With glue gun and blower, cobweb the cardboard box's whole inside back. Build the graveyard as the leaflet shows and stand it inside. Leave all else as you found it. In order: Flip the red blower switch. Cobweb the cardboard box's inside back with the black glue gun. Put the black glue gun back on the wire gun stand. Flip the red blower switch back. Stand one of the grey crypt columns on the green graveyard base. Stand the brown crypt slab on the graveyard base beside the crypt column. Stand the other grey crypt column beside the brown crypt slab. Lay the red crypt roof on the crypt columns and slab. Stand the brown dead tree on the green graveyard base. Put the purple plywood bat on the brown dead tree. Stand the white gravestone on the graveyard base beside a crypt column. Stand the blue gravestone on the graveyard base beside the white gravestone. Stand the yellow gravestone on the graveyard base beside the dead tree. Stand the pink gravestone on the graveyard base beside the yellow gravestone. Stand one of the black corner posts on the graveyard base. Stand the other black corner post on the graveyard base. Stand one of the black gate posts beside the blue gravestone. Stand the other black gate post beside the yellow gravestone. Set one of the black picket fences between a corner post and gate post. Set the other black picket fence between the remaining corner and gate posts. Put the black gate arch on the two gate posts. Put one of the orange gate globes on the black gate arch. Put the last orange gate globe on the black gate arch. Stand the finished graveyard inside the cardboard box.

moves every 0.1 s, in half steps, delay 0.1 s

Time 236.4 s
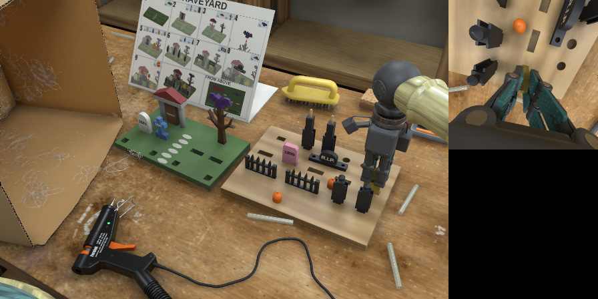C541 R577673429500600500550500587011e617605316

R496438499
R485430505
R471436511
R448452520e485476533
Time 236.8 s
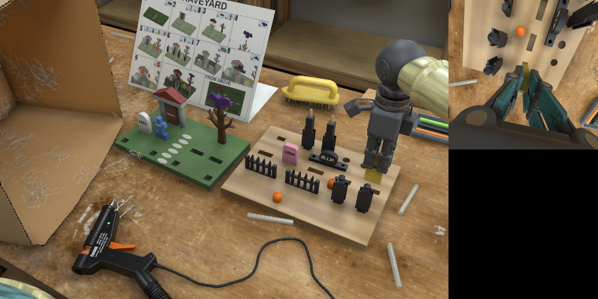C541 R576661429500600501550500587011e616601316

R426472526500502500500e478474549
R407488533e472472561
R396496536500502500500e466472570
R392498538500502500500e462472574
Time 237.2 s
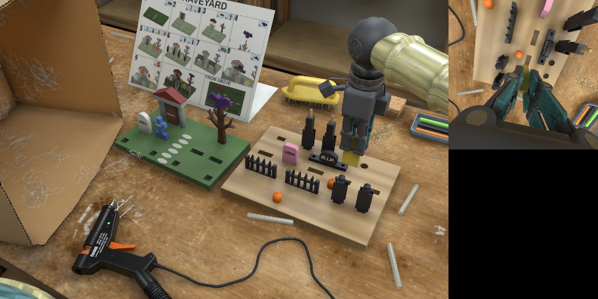C541 R561654435501600500551500586011e612595325

R392498538e459470572
R392500538501502501500e455474573
R392500538e452478573
R393498539500504503500e446476573
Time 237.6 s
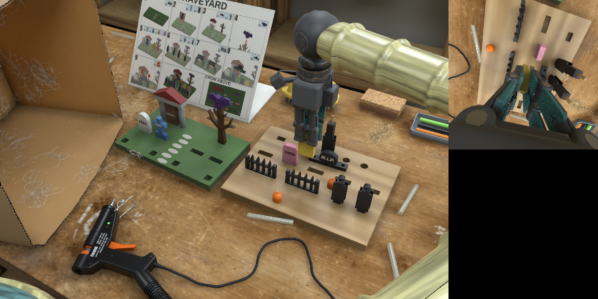C541 R538654443501600500552500586011e602588342

R393498536e442480575
R393500536500502500500e439480572
R395500538e436480569
R395498538501502501500e435486568
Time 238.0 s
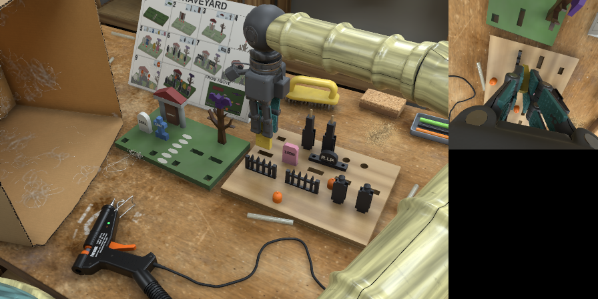C541 R515654451501600499554500584011e590584358

R400498535e438490562
R409500532501502501500e439490555
R417500529e442492549
R430500524e449496542
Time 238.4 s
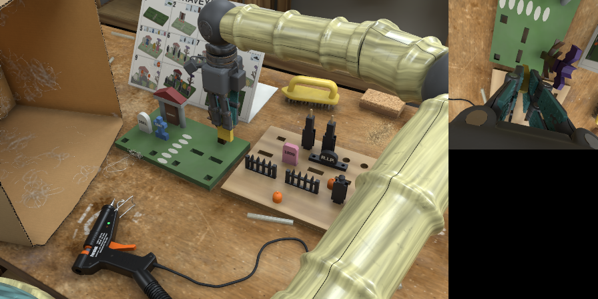C541 R491654459500600500555500584011e572580374

R441500521e457498533
R455506515e467502526
R468514511e474504522
R479528508e485510516
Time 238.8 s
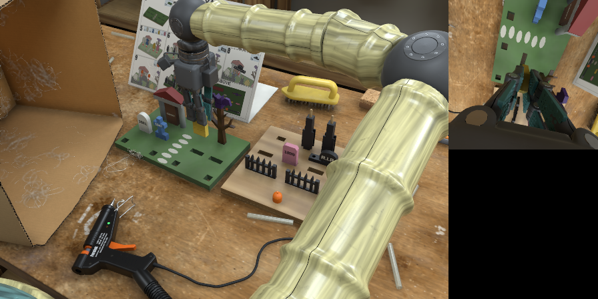C541 R479655463500600500555500584011e564580381

R487540505e493518513
R496546502e499522510
R499544499e500520508
R499532499e500514506
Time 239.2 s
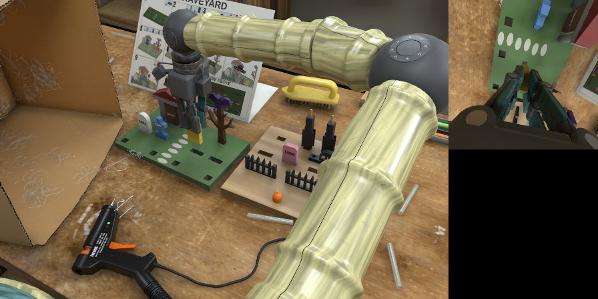C541 R477663464500600500555500584011e563583383

R500520500e500508503
Re501506501
hold
R499500499
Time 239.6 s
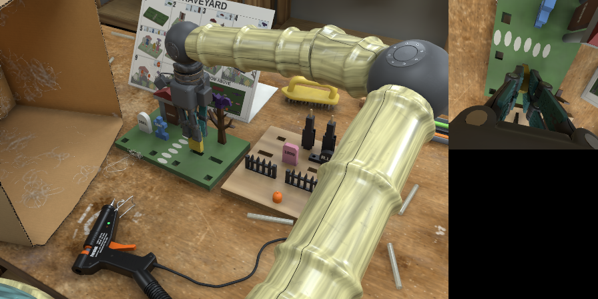C541 R477668464500600500555500584011e564586383

R499500499
hold
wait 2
R501500499
hold
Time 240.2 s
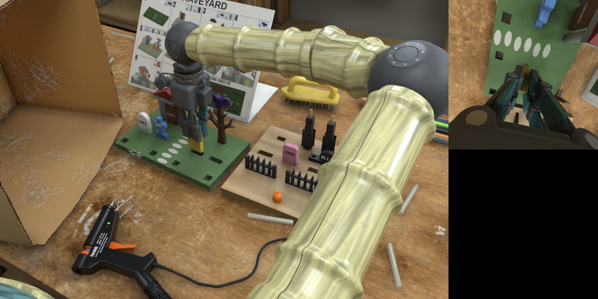C541 R477668464500600500555500584011e564586383

hold
hold
hold
R500504500
R500508500
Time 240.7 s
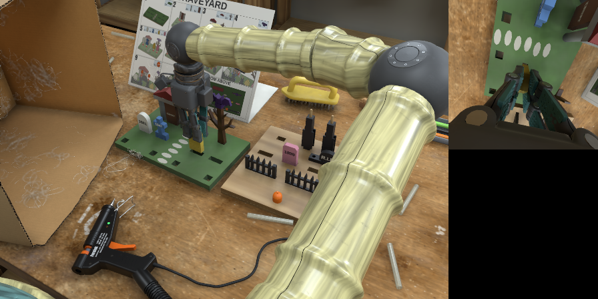C541 R477668464500600500555500584011e564586383

R500512500
R497512500
R497510500
R499510499
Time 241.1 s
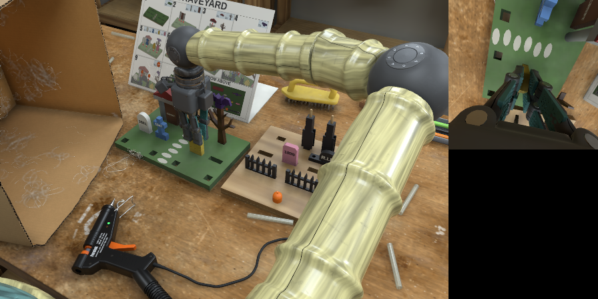C541 R477671464500600500555500584011e564587384

R500510500
R500510500
R500510500
R499510499
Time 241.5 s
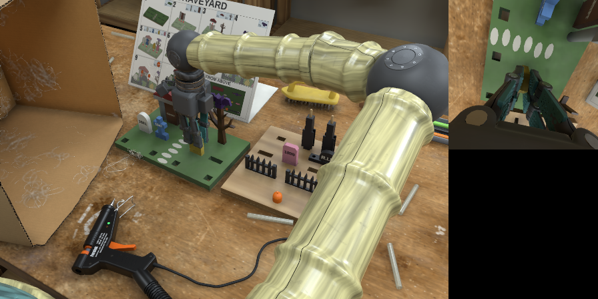C541 R477673464500600500555500584011e563588384

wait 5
R500502500
hold
hold
R500502500500500500515
hold
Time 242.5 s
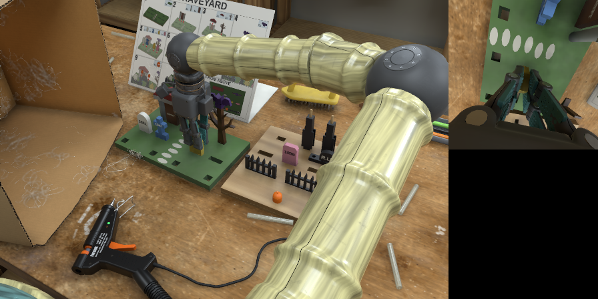C541 R477674464500600500555500584011e563588384

hold
hold
hold
hold
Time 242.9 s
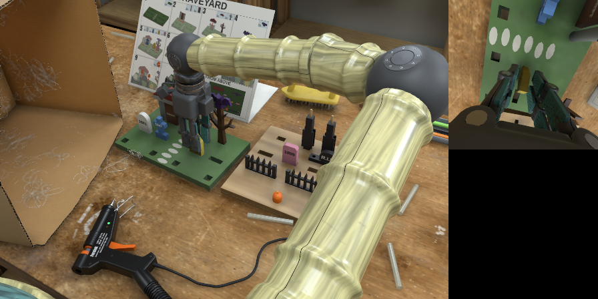C541 R477674464500600500555500584026e563588384

R500494500
R500484500e501498499
R499468499e501490496
R499450499e498480493
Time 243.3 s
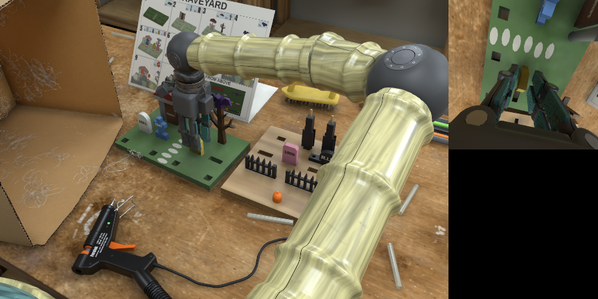C541 R477672464500600500555500584026e564587384

R497430500e498472490
R499416501e497466489
R500410500e495462487
R499412499e495466487
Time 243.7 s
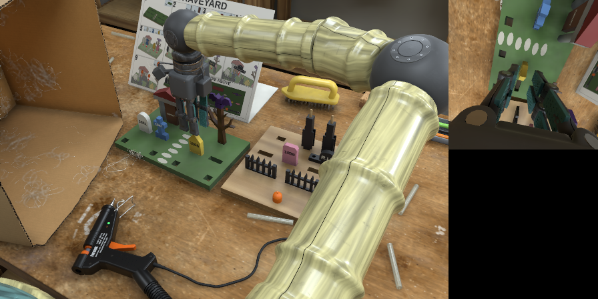C541 R477659464500600500555500584026e564582382

R499412501e493464487
R499412501e490462487
R503416500e493466487
R511428497e500474486
